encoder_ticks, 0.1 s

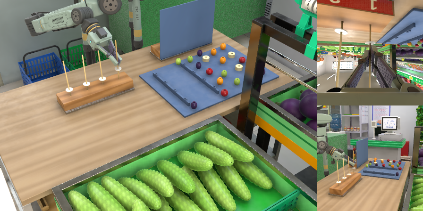R joints 86 76 -72 138 -103 55 -162, 699 4 129, 71 49 -50, -57 82 0, 3. Torso joints 589. Base. Camera 2050 -5 934, -78 10 -61, 14 99 -1
3025,2916,1231,3613,879,2668,203,3,589,0,0,2048

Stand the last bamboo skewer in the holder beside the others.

3028,2911,1220,3615,870,2665,201,0,589,0,0,2048
